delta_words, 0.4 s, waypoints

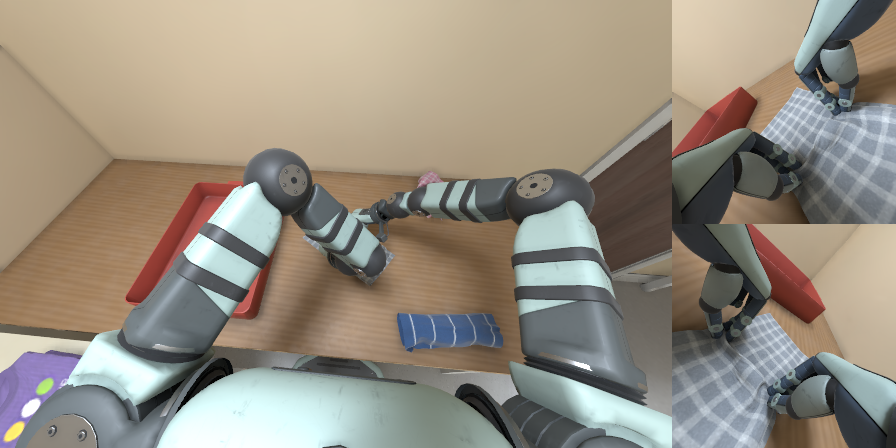R 67 624 397, -6 99 -10, -85 0 53, 0, tips 13 33 105, 21 41 105, 5 44 105, -8 34 55. L -2 625 316, 10 99 8, 63 0 -77, 0, tips 13 -30 105, 23 -40 105, 4 -44 104, -8 -34 53. Base. Head 5 55. Camera 638, 0 82 57, 100 0 0

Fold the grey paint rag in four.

R right 1 down 2 tipaway 0t502523490i496489495m499491496r500500496 L down 2 tipaway 0t502478491i494510495m500507496r500500497 B500500500
